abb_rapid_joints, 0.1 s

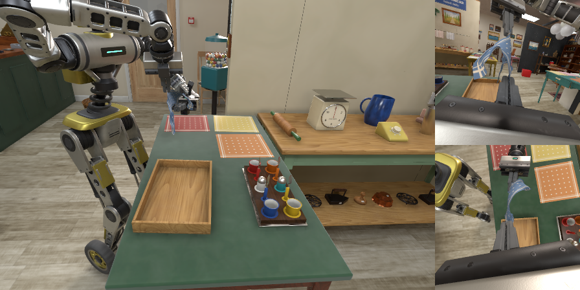R joints 124 32 -118 94 -35 73 -81, 411 -70 338, -24 39 -89, 81 58 3, 2. L joints 5 48 -34 117 143 -33 -104, 361 55 221, 26 -96 11, -96 -27 -7, 2. Torso joints 428. Base. Camera 909 -700 543, -38 80 -46, 89 45 4
T_ROB_R: MoveAbsJ [124.1,32.0,-118.2,93.5,-35.0,72.8,-80.5], vmax, fine, tool0;
T_ROB_R: g_MoveTo 1.6;
T_ROB_L: MoveAbsJ [4.6,48.1,-33.6,116.9,143.1,-33.4,-103.8], vmax, fine, tool0;
T_ROB_L: g_MoveTo 1.6;
Set_torso [427.5];
Set_base [0.0,0.0,0.0];

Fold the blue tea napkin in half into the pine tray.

T_ROB_R: MoveAbsJ [124.9,33.0,-118.7,94.7,-34.7,71.4,-77.9], vmax, fine, tool0;
T_ROB_R: g_MoveTo 0.0;
T_ROB_L: MoveAbsJ [3.1,48.1,-31.3,117.2,141.8,-34.5,-101.7], vmax, fine, tool0;
T_ROB_L: g_MoveTo 0.0;
